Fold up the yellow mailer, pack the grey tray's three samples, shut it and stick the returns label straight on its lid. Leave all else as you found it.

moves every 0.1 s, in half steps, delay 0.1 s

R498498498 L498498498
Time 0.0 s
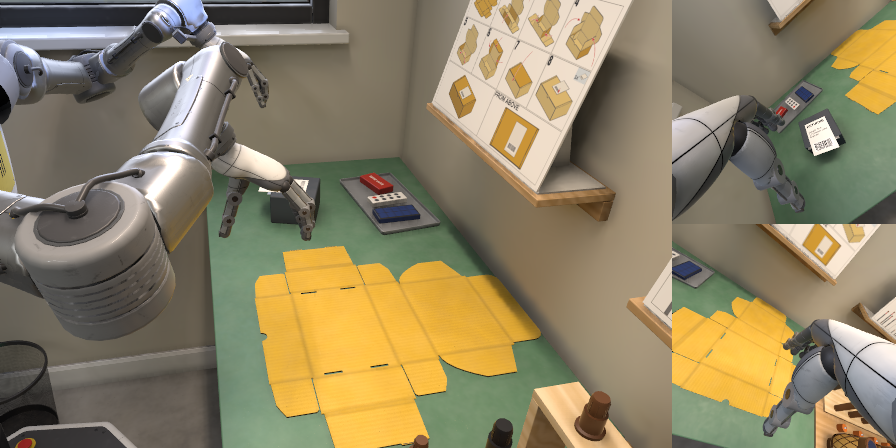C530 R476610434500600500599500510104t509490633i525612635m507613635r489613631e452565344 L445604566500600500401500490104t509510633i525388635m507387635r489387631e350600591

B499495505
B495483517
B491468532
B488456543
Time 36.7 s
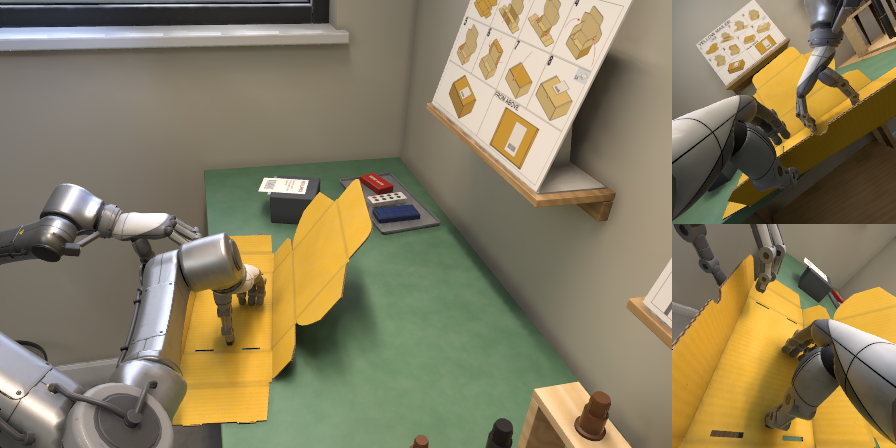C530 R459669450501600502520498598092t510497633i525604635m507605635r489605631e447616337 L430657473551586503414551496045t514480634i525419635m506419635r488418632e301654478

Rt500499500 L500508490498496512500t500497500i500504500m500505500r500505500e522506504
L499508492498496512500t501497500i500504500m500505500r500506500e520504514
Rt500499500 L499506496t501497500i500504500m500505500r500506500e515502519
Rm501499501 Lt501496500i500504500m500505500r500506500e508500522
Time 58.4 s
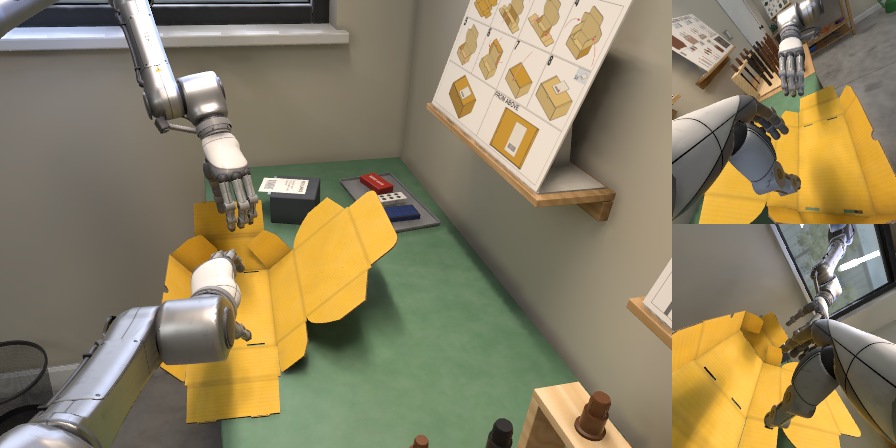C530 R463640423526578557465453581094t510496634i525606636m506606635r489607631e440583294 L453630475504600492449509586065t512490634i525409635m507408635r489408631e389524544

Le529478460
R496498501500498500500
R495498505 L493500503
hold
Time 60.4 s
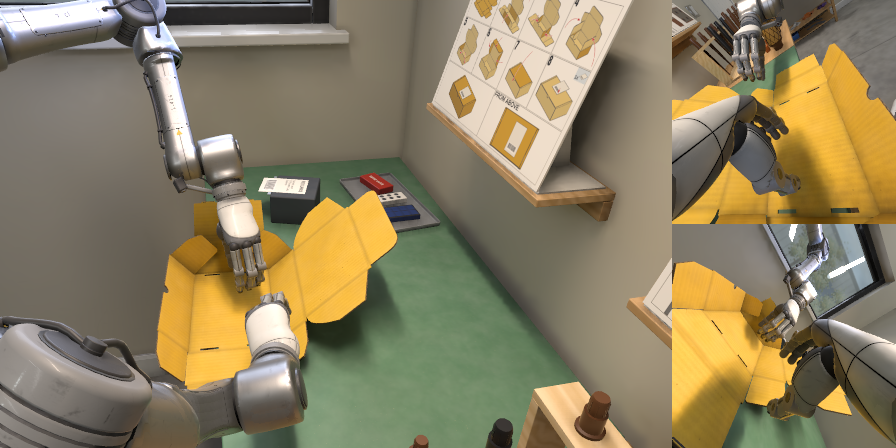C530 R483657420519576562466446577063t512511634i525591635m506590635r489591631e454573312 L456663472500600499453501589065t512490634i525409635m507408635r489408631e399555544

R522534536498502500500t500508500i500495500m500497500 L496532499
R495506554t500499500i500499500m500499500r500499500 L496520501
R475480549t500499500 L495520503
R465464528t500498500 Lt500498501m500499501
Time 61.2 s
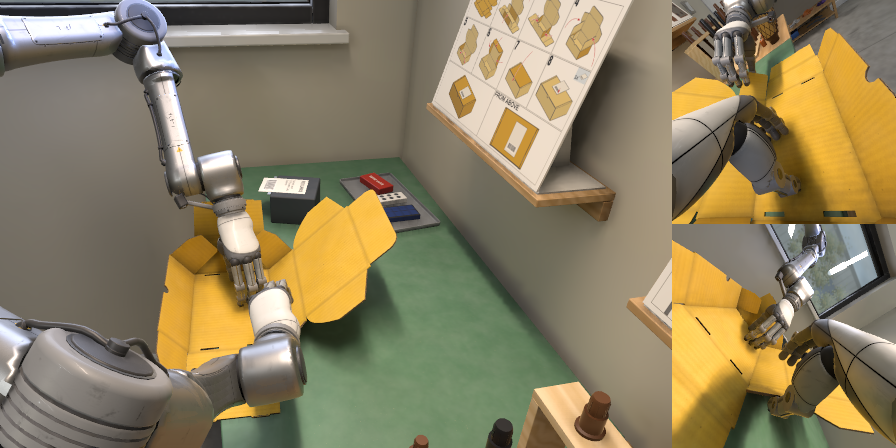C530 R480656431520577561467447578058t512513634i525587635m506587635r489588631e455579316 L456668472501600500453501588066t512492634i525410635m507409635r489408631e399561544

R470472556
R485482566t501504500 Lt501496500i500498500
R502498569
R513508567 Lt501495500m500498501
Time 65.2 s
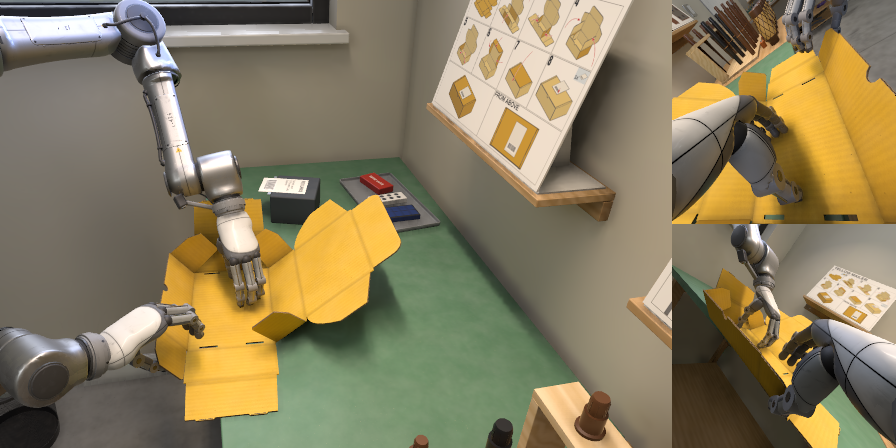C530 R439660422538582543555443561057t513514634i525587635m506587635r489588631e347651325 L456668472502600499454502589079t510500633i525407635m507404635r489408631e399562544

R544460540500494500500t500501500e579522534 Lt503482499i500505500m499507501
R531466554500494500500t500503500e569522546 Lm499507501
R509476564500494500500 Lt502487500m499507501
R489484567500494500500t501504500 Li500502501m499508501
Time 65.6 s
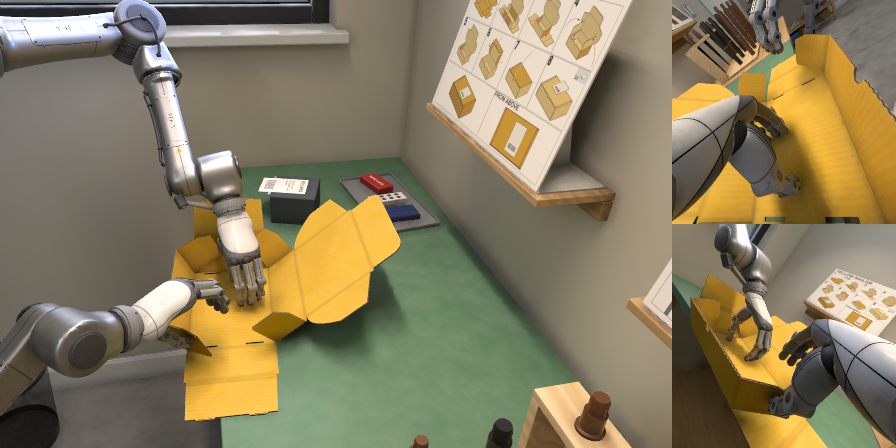C530 R448652429536582545552443563059t512512634i525587635m506587635r489588631e364655330 L456668472502600499454502589066t512490633i525410635m507405635r489408631e399562544

R469498564500492500500 Lt502488501m499509501
R460506554500492498500e496504526 Lt502489501
R470508531500494498500t501503500 Lt501491501i500499500m499509500
Lm499508500
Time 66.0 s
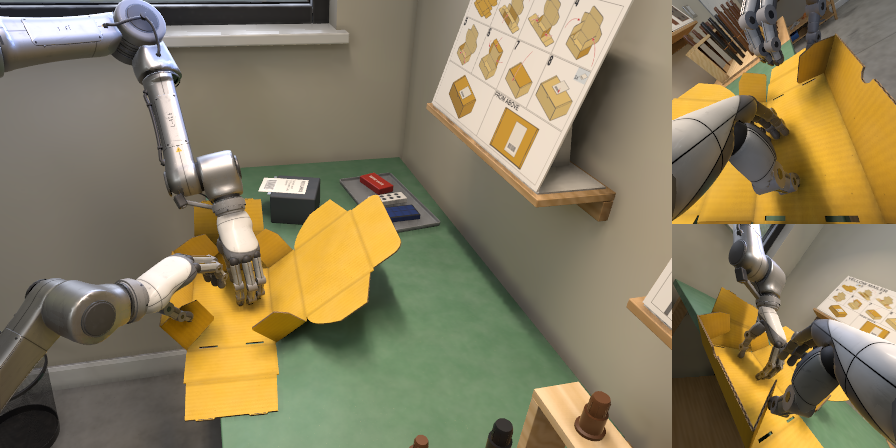C530 R443651443534582546548443566057t513514634i525587635m506587635r489588631e366657339 L456668472502600499454502589061t512487634i525411636m506407636r489408631e399562544

Lt501493501i499499500
Lt501494500i499498500
Lt501494500
R498492498 Lt501495500m500504500
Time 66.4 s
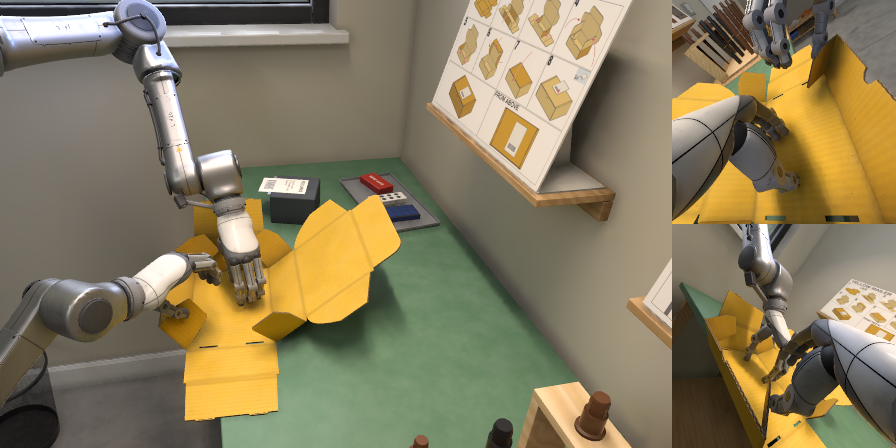C530 R442651444534582547547443567055t513516634i525587635m506587635r489588631e366657339 L456668472501600500454501589059t512487634i524411636m506411636r489408631e399561543

R490462486500494502500 Li500497500m501503500
R481432466500488502500t500500501 Lt501496500i501497499
R485440435500488500500 Lt501497500m501502500
R493468412500492500500t500499500 Lt500498500
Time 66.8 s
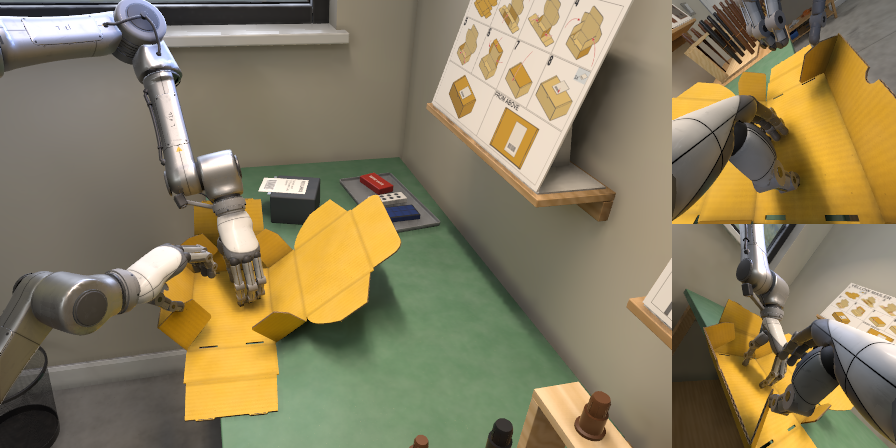C530 R440644441531582548545443569055t513516634i525587635m506587635r489588631e371656335 L456668472501600500454501589060t513486634i524409636m506411636r489408631e399561543

R499488411e524450372 Li500501500m500501500
R502496419t500499499e563418344 Lt500498500m501500500
R503502423500498500500e574394340 Lt500499500m500499500
R510510427t500499500e537406377
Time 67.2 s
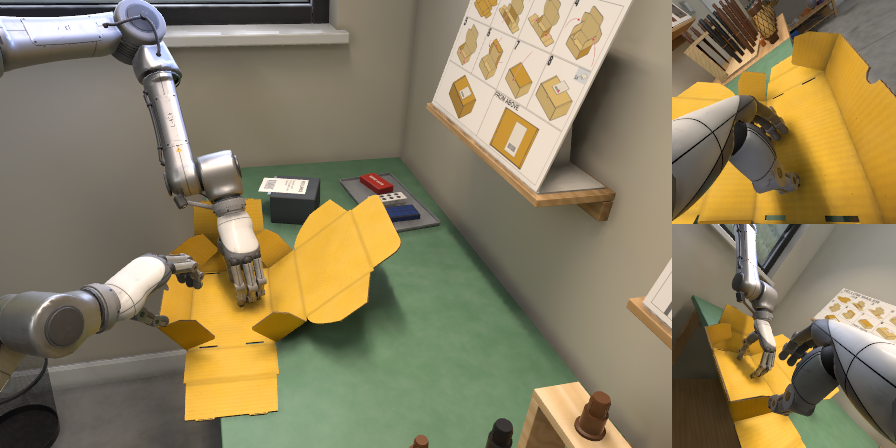C530 R439639423530582549542443570056t513515634i525587635m506587635r489588631e378645309 L456668472501600500453500589061t512487634i525408635m506411635r489408631e399562544

R518522430 Lt500500501
R525532439 Li500500501m500498501
R529538446 Lt500501501m500497501
R533540447 Lt500502500
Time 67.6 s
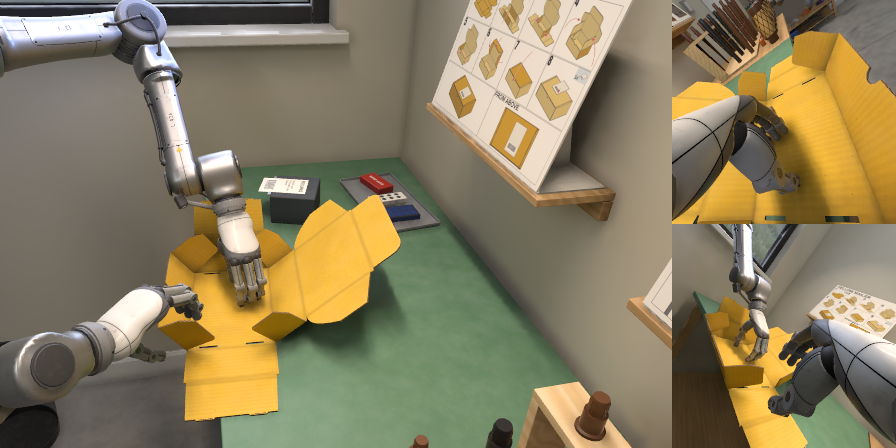C530 R442643408529582549542442570057t513514634i525587635m506587635r489588631e380629288 L456668472501600500454500589061t512487634i525408635m506411635r489408631e400561543

R533540447500500500500 Lm501497501
R529540450 Lt500503500m501496501
R525544458
R516556476 Lt499503500
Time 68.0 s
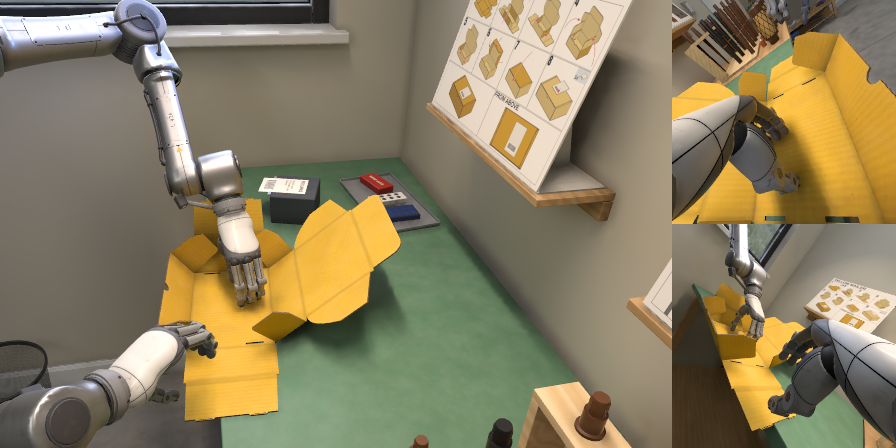C530 R449652397529582550542442570057t513514634i525587635m506587635r489588631e378622281 L456668472501600500454501589061t512487634i525409636m507411635r489408631e399561544

R509566493 Lm500495500
R503570505 Lt499504500i500499500
R504566513
R509540532
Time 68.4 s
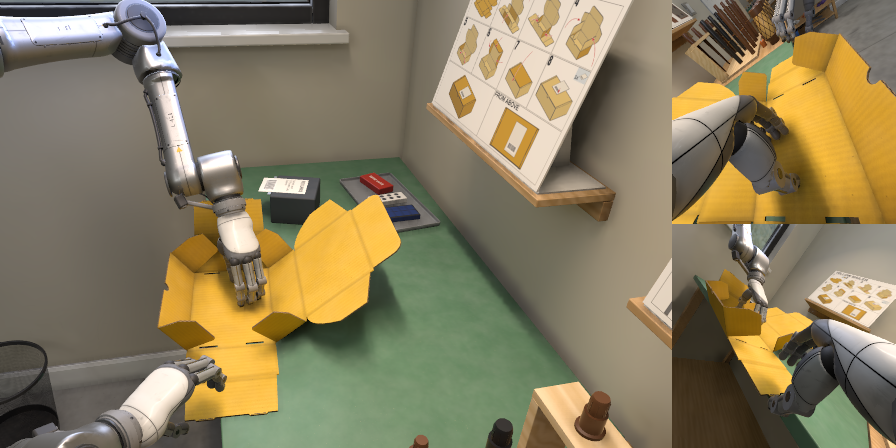C530 R451663394529582550542442570057t513514634i525587635m506587635r489588631e376624283 L456668472501600499454501589063t512488634i525409636m507408635r489408631e399562544

R512510547 Lt499505501i500498500
R511474540 Lm500499501
R509444528
R504418527 Lt499506500
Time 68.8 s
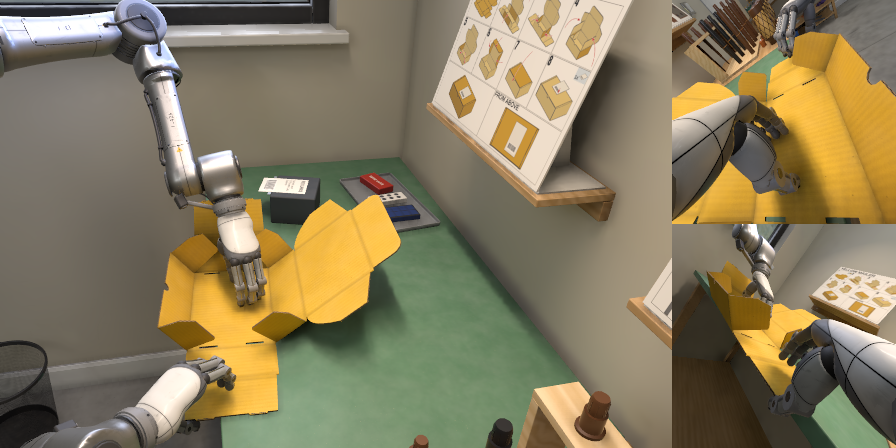C530 R454668401529582550542442570057t513514634i525587635m506587635r489588631e379630289 L456668472501600500454500589064t512488634i525410635m507407635r489408631e400561543

R498406538 Lm500500501
R493406552t500502500 Li501497500
R491412563t501503500 Lt499506500
R491422578 Lm500500501
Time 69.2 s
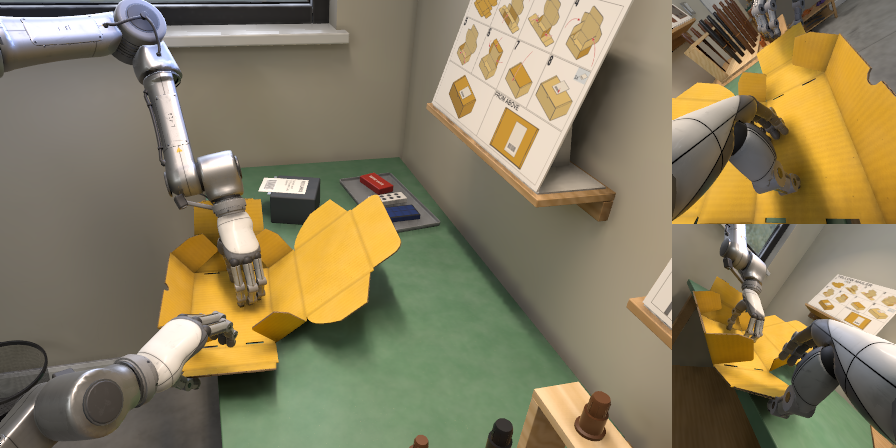C530 R454650408529582549542443570059t512512634i525587635m506587635r489588631e387629290 L456668472501600500454501589064t512489634i525409635m507408635r489408631e399562543

R489434589t501504500
R487450599
R484466605t501504500 Li499501500
R482486608e540546612
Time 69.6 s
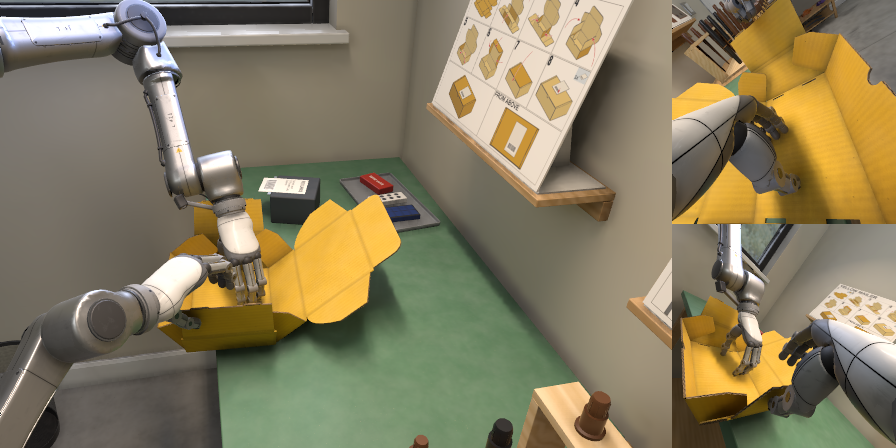C530 R452637426529582549542443570057t513514634i525587635m506587635r489588631e400637305 L456668472501600500454501589066t512489634i525407635m507408635r489408631e399562544

R482506608 Li500502500
R482526606 Li500501500
R482534594 Lm500500501
R488522557 Lt499506500
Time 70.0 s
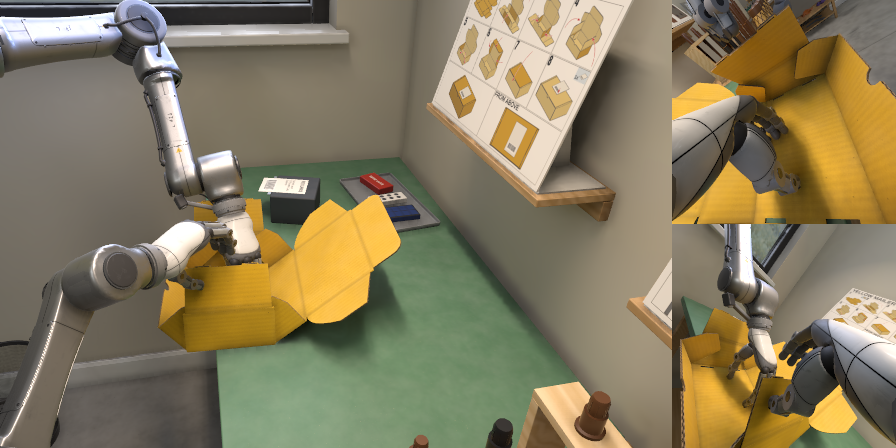C530 R449637448529582549542443571057t513514634i525587635m506587635r489588631e405647328 L456668472501600500454501589065t512489634i525408635m507408635r489408631e399562544

R496504513
R506484465 Lt499507499m500501500
R512470431
R514468415t500499500
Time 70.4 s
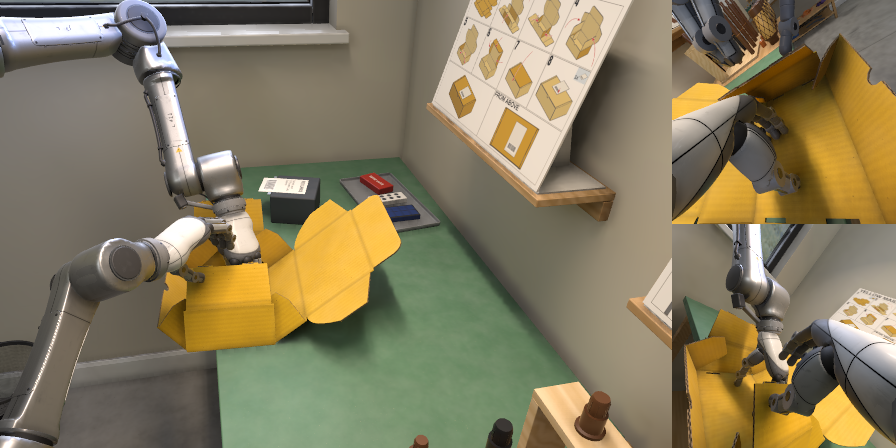C530 R448638452529582549542443571054t513517634i525587635m506587635r489588631e404648333 L456668472501600500454501589065t512489634i525408635m507407635r489408631e399562544

R515470413 Lt499507500m500502501
R515470411t500498500
R514468415
R513466425t500499500
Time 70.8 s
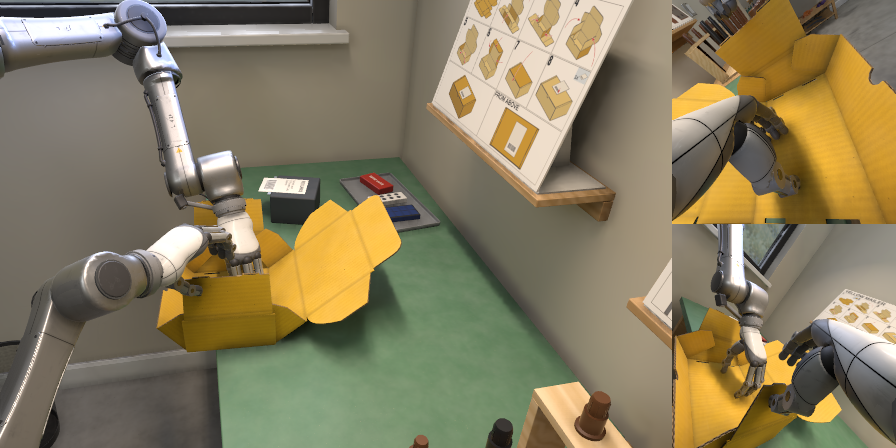C530 R451632434529582550542442570055t513516634i525587635m506587635r489588631e405640314 L456668472501600499454501589065t512490633i525409635m507408635r489408631e399562544

R511464435t500499500e532414410
R508472455e544404418 Lt499506501
R503488480e530440456 Lt499505501
R500498498e510482490
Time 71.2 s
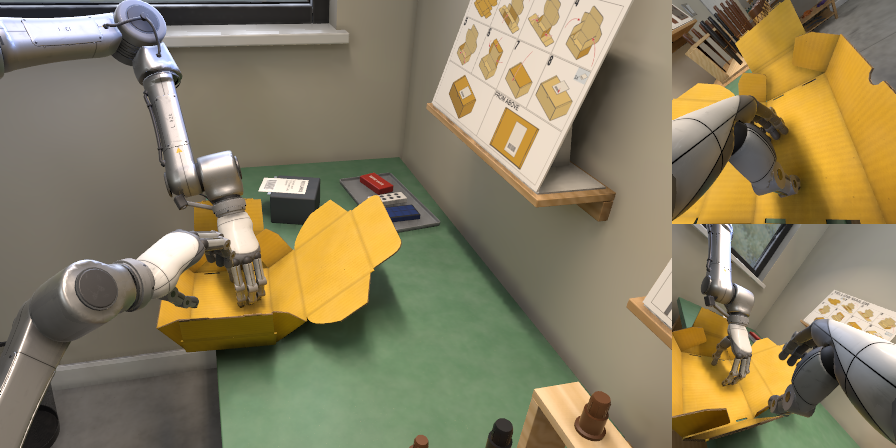C530 R453625420529582550542442570056t513515634i525587635m506587635r489588631e410624296 L456668472501600499454501589065t512490633i525409635m506408635r489408631e399562544

Re504498501 Lt499505500
R499498504
hold
hold
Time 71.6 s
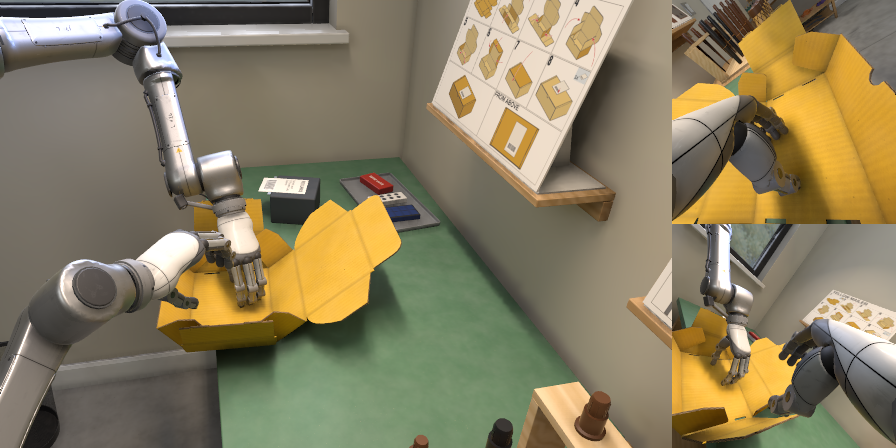C530 R453625419529582550542442570056t513515634i525587635m506587635r489588631e411622294 L456668472501600500454501589065t512490634i525409635m506408635r489408631e399562544

R497498504
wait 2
R500500500t500501500 L492514509t499506500i500499500r500499500
R510506491495500503500t501504500i500496500m500496500r500496500 L492476509t499509499i500496500m500497500r500496500
R520512479491502505500t501507500i500493500m500493500r500493500 L494430509t498510499
R523514471489504506500t501504500m500495500 L499394506498502500500t500502500m500497500
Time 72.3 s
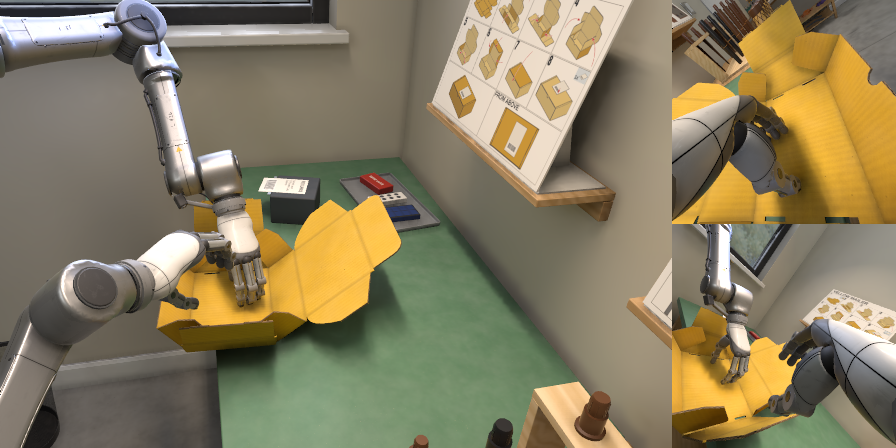C530 R454625419528583549542444571054t513516634i525586635m506586635r489587631e411621293 L456667473501600500453500588071t511494634i525407636m506408636r489407631e399560544

R520514469489504506500t501504500i500495500m500495500r500495500 L497394506t500497501
R515512474491502505500t500503500i500495500m500496500r500495500 L505428507497504504500t501495501e557342402
R511508482495502503500t500503500 L515460519497508508500e570372384
R513508486495502503500t500499500i499500500m501500500 L517474529498510510500e540438432
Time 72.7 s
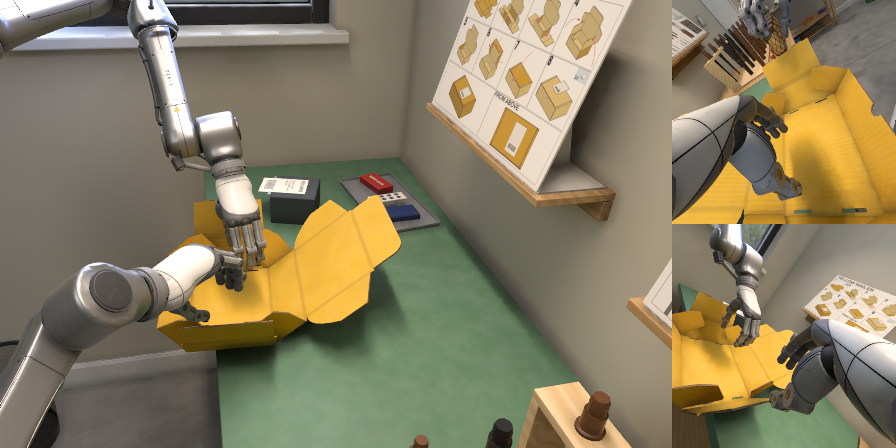C530 R458628413526587542546451574041t514522634i525578635m506578635r489579631e414614289 L457648474501600498455502589074t511495634i525405635m507405636r489404631e402534537

R510506491495502503500t500509498i499495499m500497499 L509482530500512510500e511494486
R507506493495502503500t500501500i500499500m500499500 L508488536498512512500e504514503
R511508484493502503500t500502500 L524484551495518515500e515526494
R519514473491502505500t500511498i500494499m500497499 L540482566494526521500e529542485
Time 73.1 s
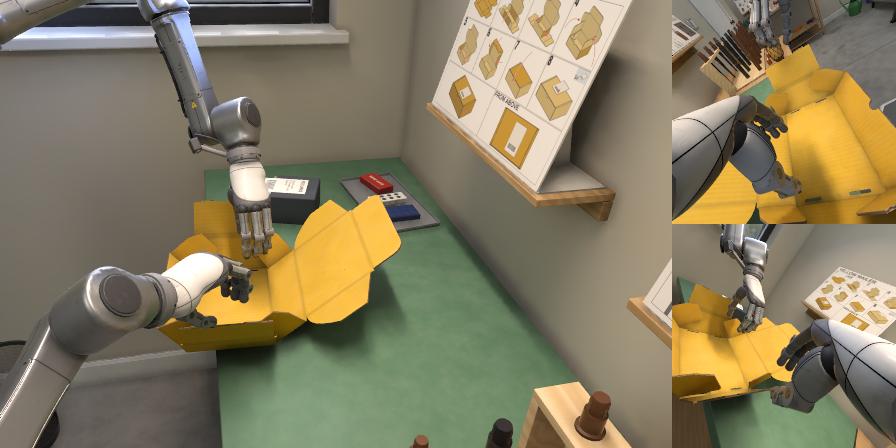C530 R461630410524589539548454575032t515527633i524574635m506576635r489577631e415610287 L460644480494600497462501593073t511494634i525405635m506405636r489404631e406527530

R523516470489502506500t500499500i500501500m500501500 L546480575494530525500e536560482
R523516471489504506500t499497501 L544482574494528523500e537576484
R513508482m500502501 L526488549497518516500e524560490
hold
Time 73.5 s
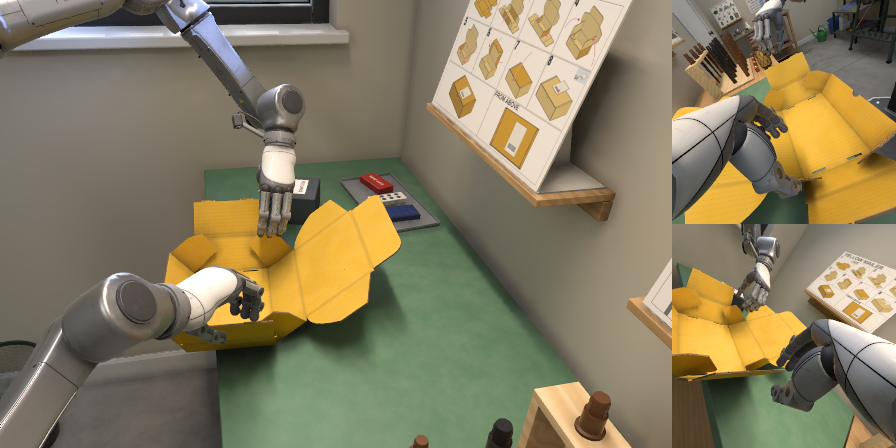C530 R466634404521592532551461577032t515527633i524575635m506576635r489577631e417603284 L469640494479598495481500598073t511493634i525405635m506405636r489404631e411537528

R496498499
hold
hold
hold
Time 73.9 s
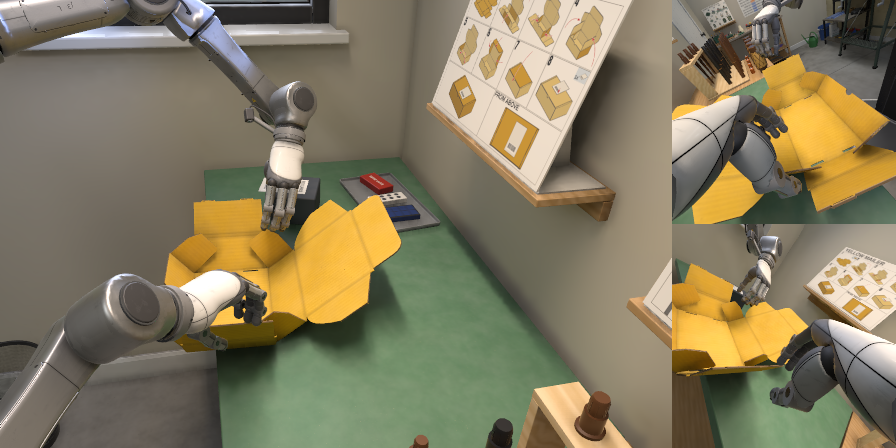C530 R466634403521593531552462577035t514525634i525576635m506577635r489577631e417603284 L469639497475597496484500599073t511493634i525405635m506405636r489404631e412540527

L499500504
R498500500 L499498504
hold
hold
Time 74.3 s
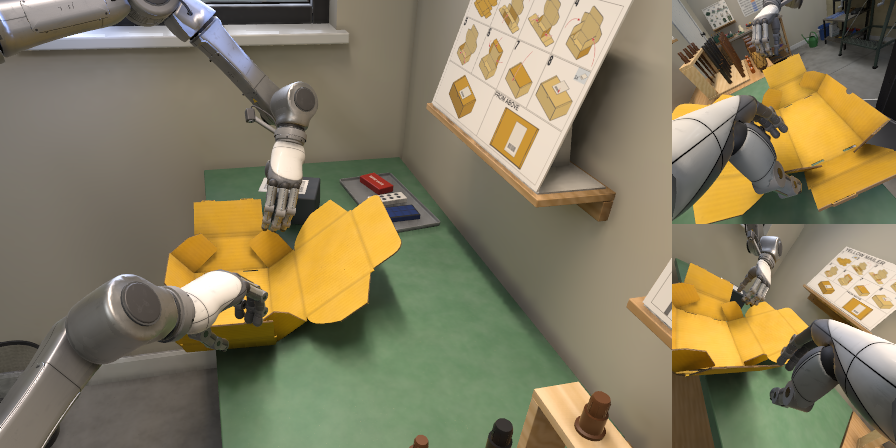C530 R466634403521593531552462577035t514525634i525576635m506577635r489577631e417603284 L470639497475597496484500599073t511493634i525405635m506405636r489404631e412540527

hold
R498506500 L498504502t500499500i500503500m500503500r500503500
R498510502 L498510502t501496500i500506500m500507500r500507500e501522504
R498512502500502500500 L496512499t501492500i500509500m500510500r500510500e501526506
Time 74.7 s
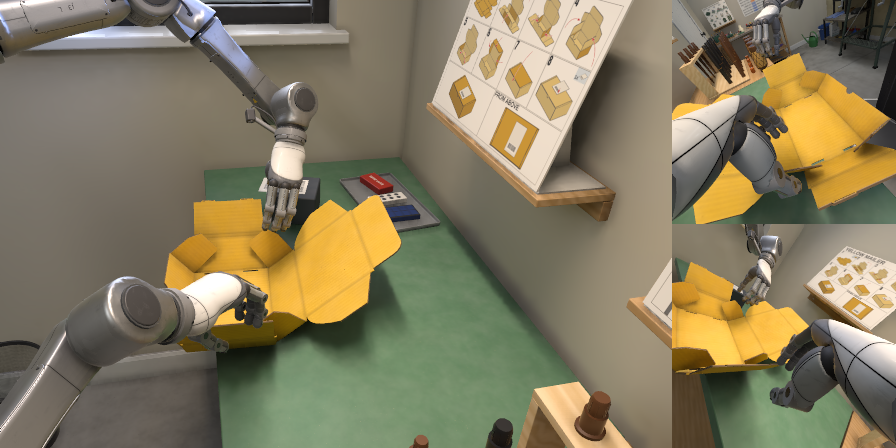C530 R466635403521593531552462577035t514525634i525576635m506577635r489577631e416603284 L470640497475597496484500599072t511493634i525405635m506405636r489405631e412540527

R498512502 L496512499t502490500i500510500m500510500r500511500e501526506
R498512500 L498512500t502490500i500511500m500510500r500511500e501526504
R496512499 L498514500t502491500i500511500m500511500r500511500e502524502
R496514499500502500500 L498520500t502490500i500505500m500506500r500505500e502530502
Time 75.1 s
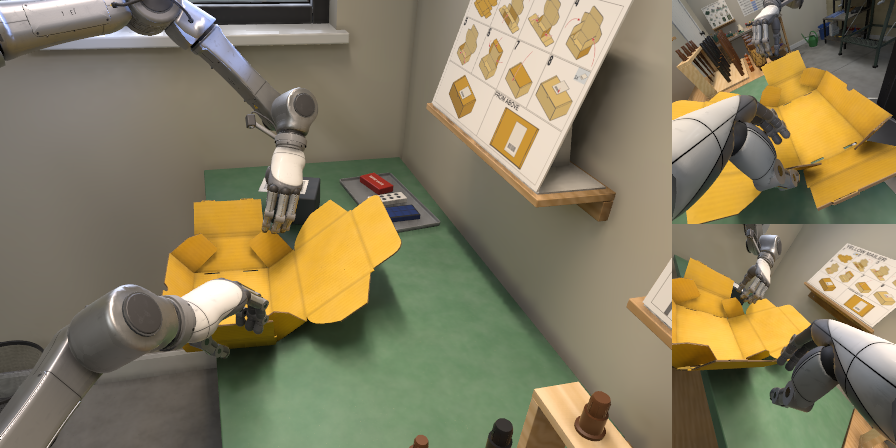C530 R467638403521593531553462576035t514525634i525576635m506577635r489577631e415605284 L470642497475597496484500599049t513483634i525418636m506418636r489418631e412544529

R498512502 L498524500t501496500i500505500m500505500r500504500e504536503
R500512502 L496532499t501496500e501542504
R500512502500502500500 L498536500t500497499m500502499e499550506
R498514500 L496542499t501484496i499508498m500505498e499554506
